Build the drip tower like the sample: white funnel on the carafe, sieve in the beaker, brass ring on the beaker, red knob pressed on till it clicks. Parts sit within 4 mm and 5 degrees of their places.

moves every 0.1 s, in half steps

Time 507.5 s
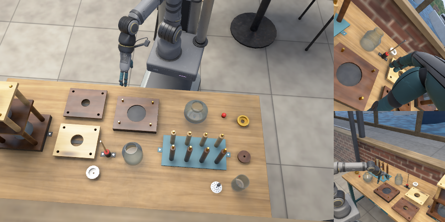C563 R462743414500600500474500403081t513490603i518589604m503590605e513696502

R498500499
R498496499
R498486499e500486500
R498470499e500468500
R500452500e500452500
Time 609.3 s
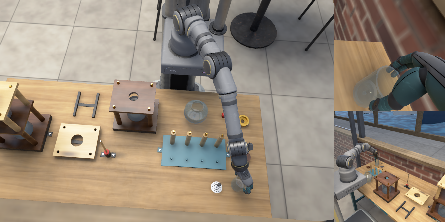C563 R585781307500600500545500411057t513504605i518573605m504573606e549695394

Rt500503500i500496500m500495500
Rt500503500i500496500m500495500
Rt499500500i500499500m500499500
Rt500508500i500496500m500498499
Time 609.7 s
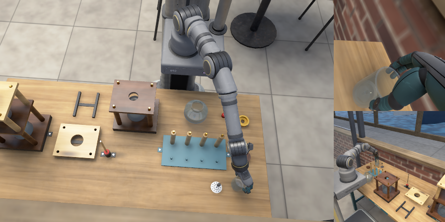C563 R585781307500600500545500411054t513504605i518571605m504570606e549695394

Rt500517499i500491499m500496499
Rt501522498i500487499m500493499
Rt501520498m500493499
Rt502521497i499486498m500491498
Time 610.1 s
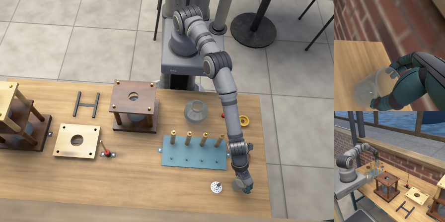C563 R585781307500600500545500411051t513507605i518570605m504570605e549695394

R499494502
R499482502
R496466502
R486452509
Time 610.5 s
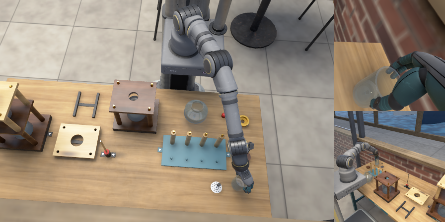C563 R585778307500600500545500411051t513506604i517570605m503569605e549693394

R470440517
R443432533500498500500
R422428544
R404428556500496500500
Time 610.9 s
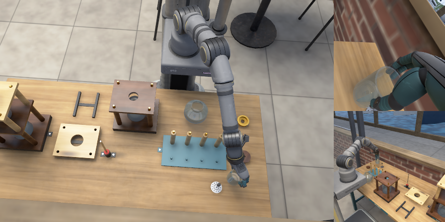C563 R576768312500600499545499411051t513506604i517570605m503569605e544679396

R393430563502494501500
R387434568502494501500
R383438567503494500500
R379440565501494498500e402426554
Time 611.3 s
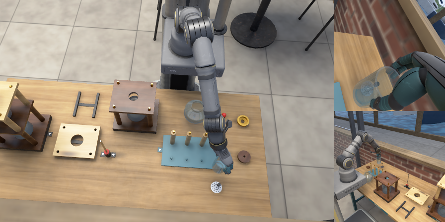C563 R558757322500600500548500412051t513506604i517570605m503569605e528663402

R379440562501494498500e407436561
R377442561500494500500
R377442558502494501500
R374444556502494501500
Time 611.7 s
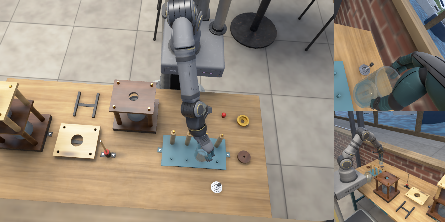C563 R539748332500600499551500414051t513506604i517570605m503569605e514653412

R374444556503494500500
R372446554501494498500t500522498i500487499m500492499
R372446554501494498500
R374448556
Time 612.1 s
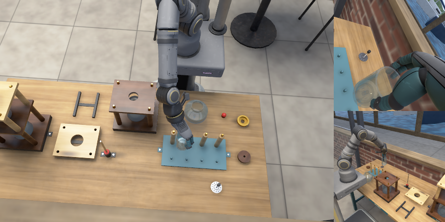C563 R519739341500600500554500416051t513506605i517570605m503569605e505647424

R375448557500494500500
R376450560
R376450562502494501500
R379454569
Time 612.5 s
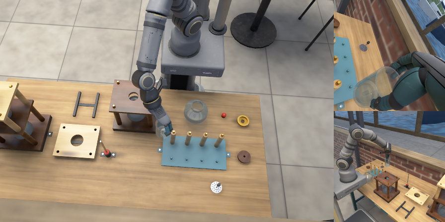C563 R499731351500600500556500417051t512506605i517570605m503570605e503644433

R384456576502494501500
R391462586
R398466596500496500500
R407476608
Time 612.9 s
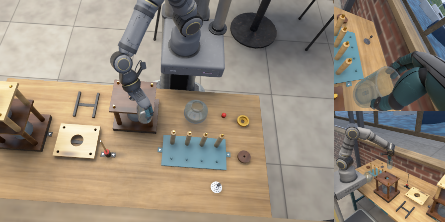C563 R481725365500600499558500418051t512506605i517570605m503570605e503641440

R417484615501498498500
R434498618
R450510615503498500500
R469522602
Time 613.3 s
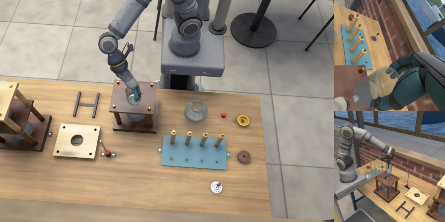C563 R471725384500600500559500419051t512506605i517570605m503570605e505640446

R483526582
R493520552
R498512526
hold
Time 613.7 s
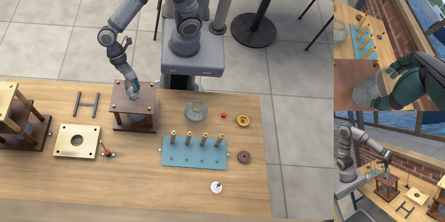C563 R469728393500600500559500419051t512506605i517570605m503570605e506639448

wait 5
R500500497
hold
hold
hold
hold
R500504497t502521497
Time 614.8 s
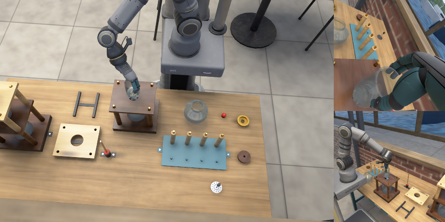C563 R469728393500600501559500419051t512506605i517570605m503570605e506639448

R498508496
R499512494
R498514496
R500514497
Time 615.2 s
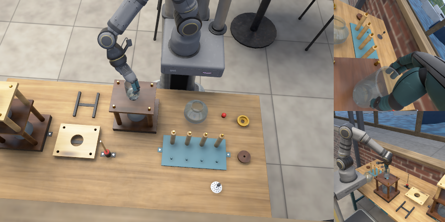C563 R469730392500600501559500419051t513506605i517570605m503569605e505639448

R500514497
R500514497
R500514497
R500514500
